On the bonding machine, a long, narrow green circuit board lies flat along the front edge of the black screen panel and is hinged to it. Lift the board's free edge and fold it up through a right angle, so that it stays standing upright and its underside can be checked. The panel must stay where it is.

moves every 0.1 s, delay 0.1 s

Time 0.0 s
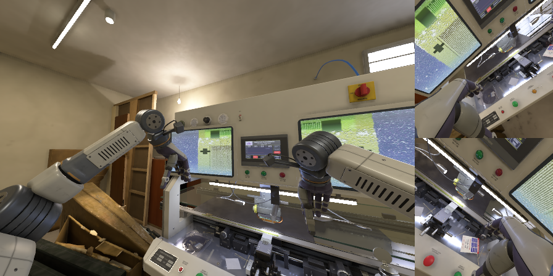C494 R572547352500600500552500585096t515488623i521606624m504606625r487607622l472604602e595537266 L474524371500600500448500415096t515512623i521394624m504394625r487393622l472396602e408530319

hold
B500504495
B500516484
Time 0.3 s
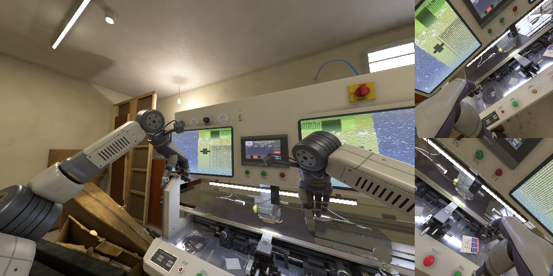C494 R572547352500600500552500585096t515488623i521606624m504606625r487607622l472604602e595537266 L474524371500600500448500415096t515512623i521394624m504394625r487393622l472396602e408530319

B500531468
B499545453
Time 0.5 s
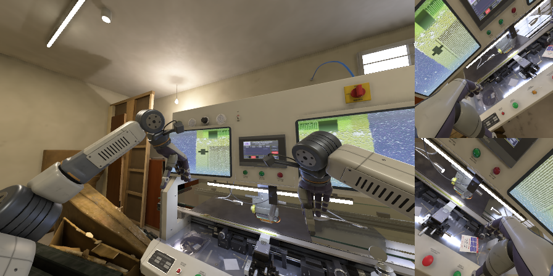C493 R572547352500600500552500585096t515488623i521606624m504606625r487607622l472604602e594537267 L474524371500600500448500415096t515512623i521394624m504394625r487393622l472396602e407530319

B497555443
B495560437
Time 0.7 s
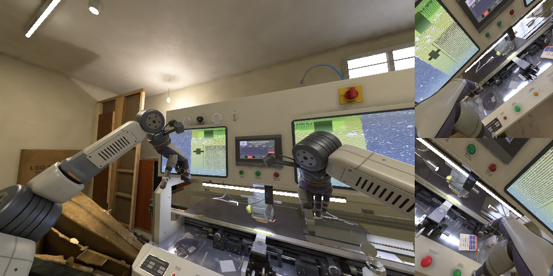C494 R572547352500600500552500585096t515488623i521606624m504606625r487607622l472604602e595537266 L474524372500600500448500415096t515512623i521394624m504394625r487393622l472396602e408530319

B493558439
B491552444
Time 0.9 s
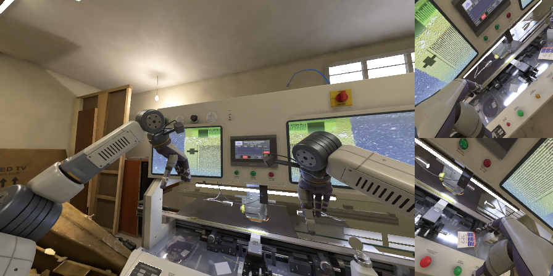C494 R572547352500600500552500585096t515488623i521606624m504606625r487607622l472604602e595537266 L474524371500600500448500415096t515512623i521394624m504394625r487393622l472396602e409530319

B490541455
B493527470
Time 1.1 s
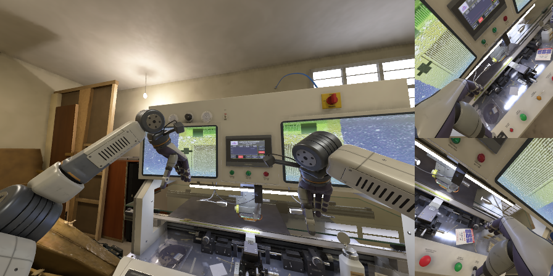C494 R572547352500600500552500585096t515488623i521606624m504606625r487607622l472604602e595537265 L474525371500600500448500415096t515512623i521394624m504394625r487393622l472396602e409530318

B497512486
hold
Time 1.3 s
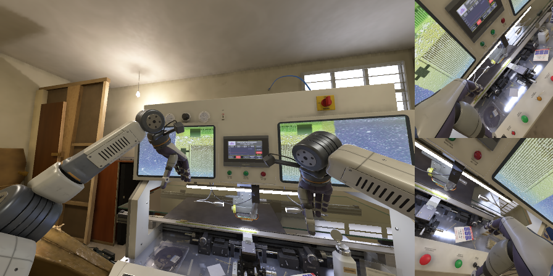C494 R572546352500600500552500585096t515488623i521606624m504606625r487607622l472604602e596537266 L474524371500600500448500415096t515512623i521394624m504394625r487393622l472396602e409530319

hold
hold
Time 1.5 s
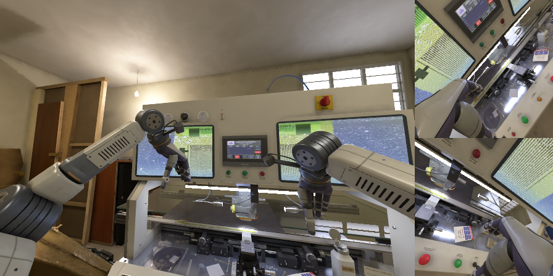C494 R572547352500600500552500585096t515488623i521606624m504606625r487607622l472604602e595537266 L474524371500600500448500415096t515512623i521394624m504394625r487393622l472396602e408530319

hold
hold
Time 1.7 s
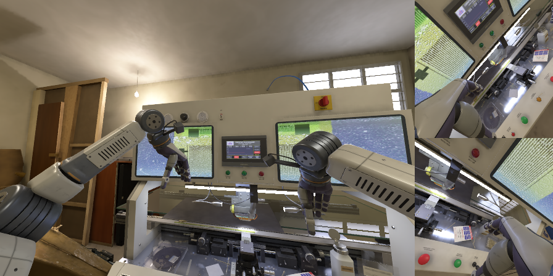C494 R572547352500600500552500585096t515488623i521606624m504606625r487607622l472604602e595537266 L474524371500600500448500415096t515512623i521394624m504394625r487393622l472396602e408530319

hold
hold
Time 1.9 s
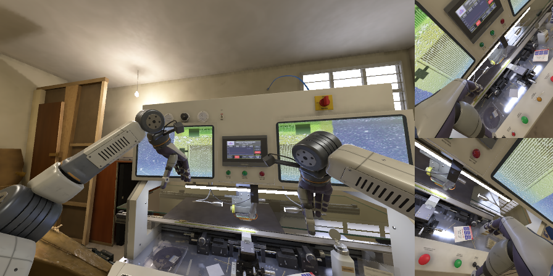C494 R572547352500600500552500585096t515488623i521606624m504606625r487607622l472604602e595537266 L474524371500600500448500415096t515512623i521394624m504394625r487393622l472396602e408530319

hold
Li499500500m500505500r500501500
Li497500500m500529496r500518501l500505503
Li496500500m501553477r500547490l503533506
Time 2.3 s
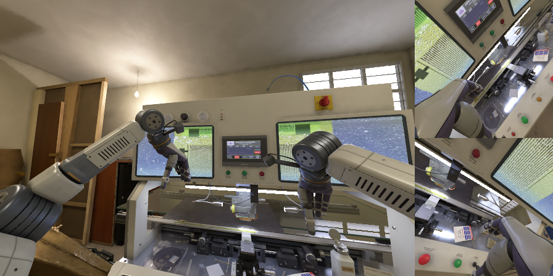C494 R572547352500600500552500585096t515488623i521606624m504606625r487607622l472604602e595537266 L474524371500600500448500415096t515512623i521394624m504397625r487394622l472396602e408530319

Li495500500m502552460r502562461l507560489
Lm502531456r503544450l507557460
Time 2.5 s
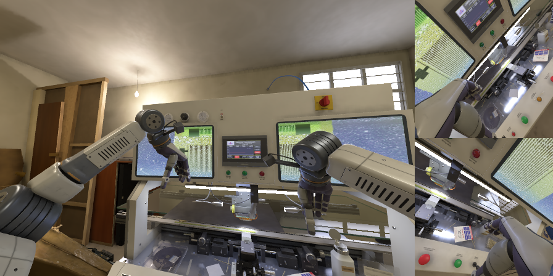C494 R572547352500600500552500585096t515488623i521606624m504606625r487607622l472604602e595537266 L474524371500600500448500415081t515512623i518395624m505437612r487428618l474417609e408530319

Lm501511471r502518458l502529455
Ll501505469
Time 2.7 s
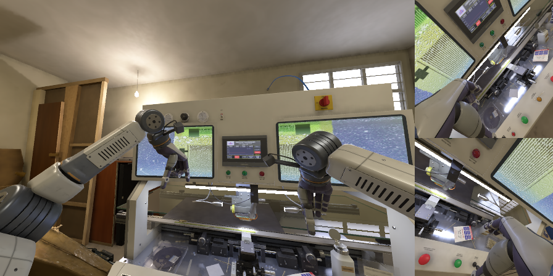C494 R572547352500600500552500585096t515488623i521606624m504606625r487607622l472604602e595537266 L474524371500600500448500415072t515512623i515395624m506455581r490459579l478461580e408530319

hold
Lr500500497l501500496
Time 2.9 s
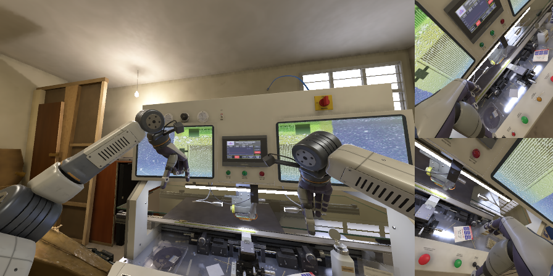C494 R572547352500600500552500585096t515488623i521606624m504606625r487607622l472604602e595537266 L474524371500600500448500415072t515512623i515395624m506457575r490460568l478461562e408530319

Lt500499501i500502501
L497506502501499500500t500488501i500517499
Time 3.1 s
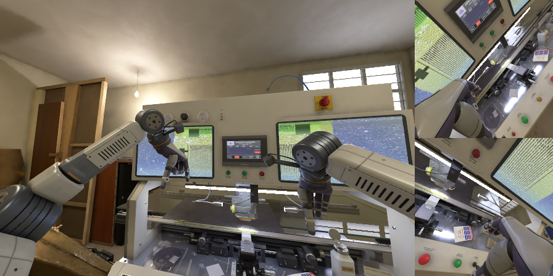C494 R572547352500600500552500585096t515488623i521606624m504606625r487607622l472604602e595537266 L474524371500600500448500415071t515512623i515395624m506457574r490460566l479461560e408530319

L492516505503498499500
L485530511505497498500t500487501i500513495
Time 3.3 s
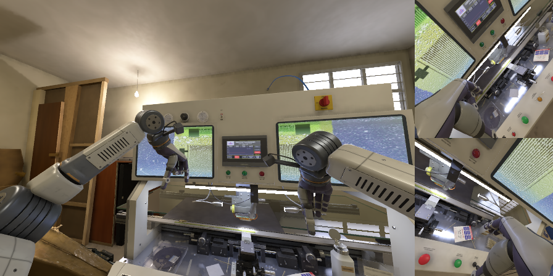C494 R572547352500600500552500585096t515488623i521606624m504606625r487607622l472604602e595537266 L473527372500600502449501414056t515504625i515410624m506457574r490460566l479461560e406532319

L480540518506496497500i500505494
L479545524507495497500t500496498
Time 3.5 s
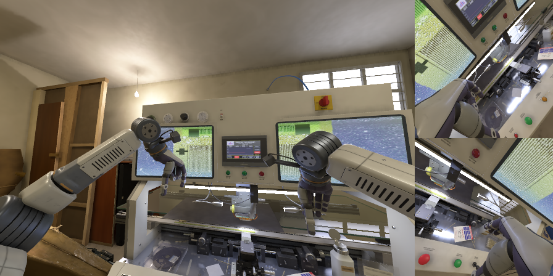C494 R572547352500600500552500585096t515488623i521606624m504606625r487607622l472604602e595537266 L469534375502600506451506413047t515497625i515414620m506457574r490460566l479461560e402539318

L481546528508495496500t500498498
L484545532509495496500t500496494
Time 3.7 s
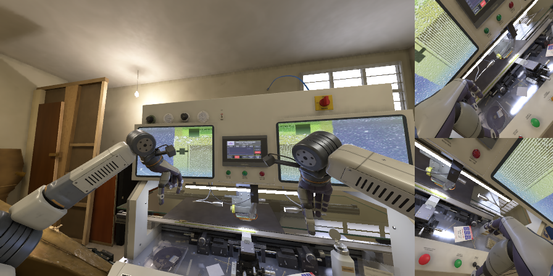C494 R572547352500600500552500585096t515488623i521606624m504606625r487607622l472604602e595537266 L466543381504599511454511412045t515496624i515415618m506457574r490460566l479461560e397547318

L487542536508495497500t500494499i500504500l500500499
L490540540508495497500t500487501i501512499m500500497r500500497l500500498
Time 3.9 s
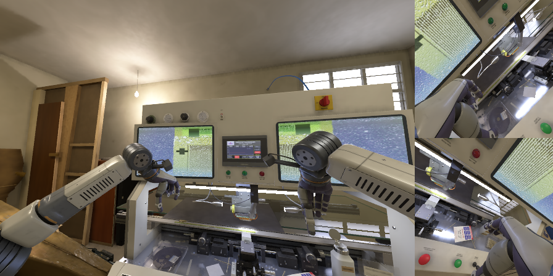C494 R572547352500600500552500585096t515488623i521606624m504606625r487607622l472604602e595537266 L463553390506598517458518411040t515492622i515417618m506457574r490460566l479461559e394553317

L493537543508495497500t500500498i500499500m501500500r501500500l501500500e494515498
L495535546509495496500t499502495m500500501r500500501l500500501e497511500
